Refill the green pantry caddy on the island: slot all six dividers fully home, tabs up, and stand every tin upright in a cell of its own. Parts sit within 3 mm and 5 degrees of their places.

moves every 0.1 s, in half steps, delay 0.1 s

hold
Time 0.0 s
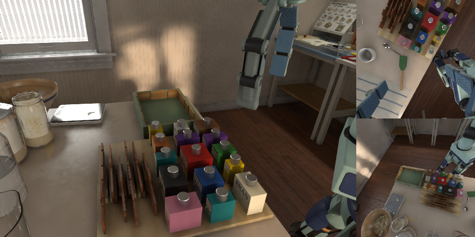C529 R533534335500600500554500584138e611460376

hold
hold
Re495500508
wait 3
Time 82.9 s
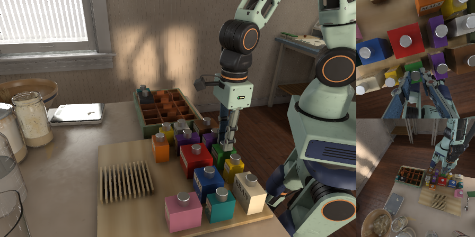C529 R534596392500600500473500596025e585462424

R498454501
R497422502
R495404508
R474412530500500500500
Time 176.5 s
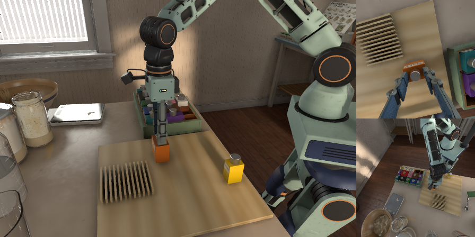C529 R488596400499600500472500596038e550491451

hold
hold
hold
hold
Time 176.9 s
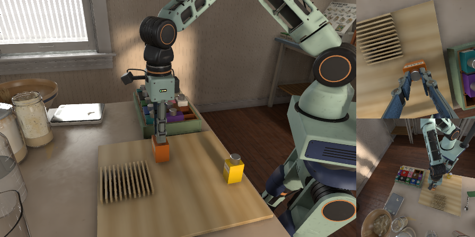C529 R488596400499600500472500596025e550491451

hold
R500478500
R501452502
R506420517
R512402539e554462519
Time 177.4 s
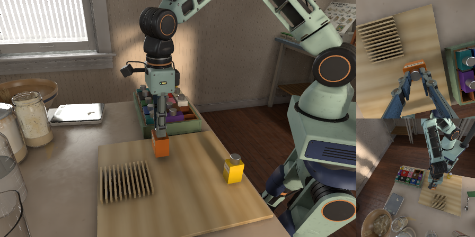C529 R488589400499600500472500596025e552488451

R524410570e568464534
R534436597e576468540
R540460614e578474544
R541476620e576482543
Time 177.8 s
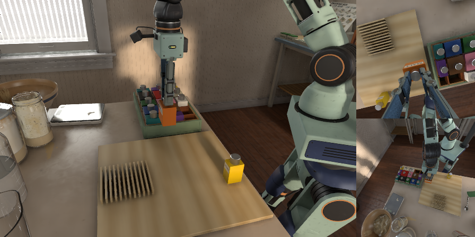C529 R494572417499600500472500596025e567480457

R542488622e572488540
R542496622e567494536
R542502622e563500534
R540512614e554506535
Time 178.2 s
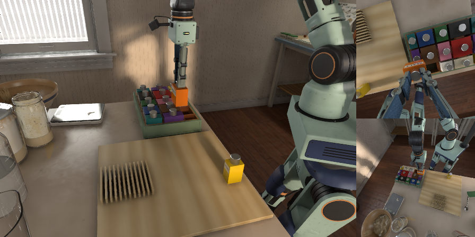C529 R502570440499600500472500596025e583477466

R529544581e526514531
R515572540e497520525
R503566512e485518518
R500542500e487512510
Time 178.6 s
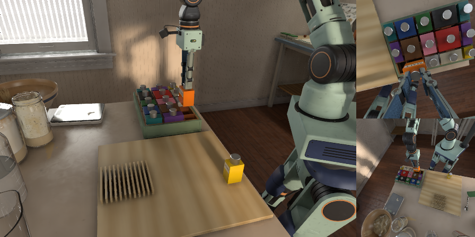C529 R508580458500600500472500596025e590480474

R502520499
hold
hold
hold
R498506501
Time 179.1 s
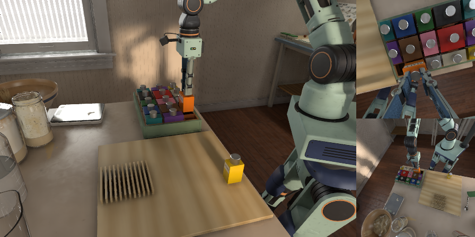C529 R508584458499600500472500596025e588482475

R499514503
R499526503
R500534500
R501540497
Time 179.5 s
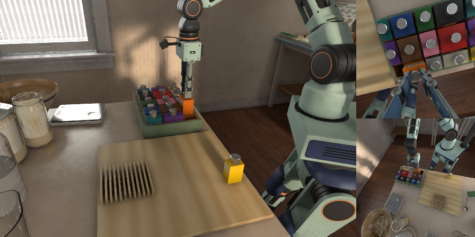C529 R508588459500600500472500596025e587483476

R502542499
R500532500
R500518500
R500506500
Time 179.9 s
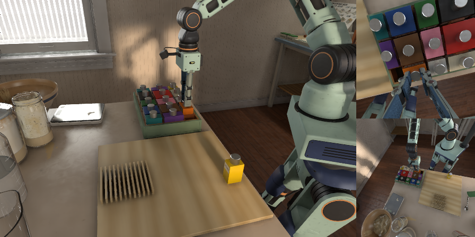C529 R508596459500600500472500596025e584485477

hold
R500500500
hold
R500500500500500500516
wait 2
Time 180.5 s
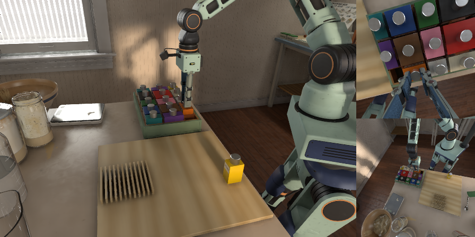C529 R508597459499600500472500596026e584485477

hold
hold
hold
R500478500e509496499
R501454497e519486493
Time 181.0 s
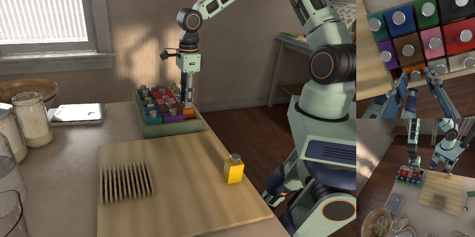C529 R508597459499600500472500596041e584485477

R508430479e526470477
R517420452e531458462
R530442418e526456454
R540470393e515460448
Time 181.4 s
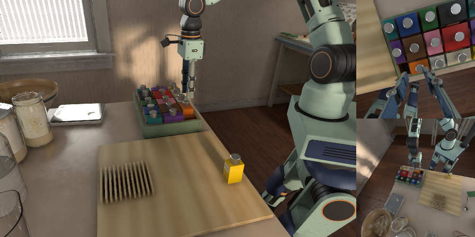C529 R510583454499600500472499596041e589479473

R543490382e508464448
R545498378e502470450
R546502380
R544502381
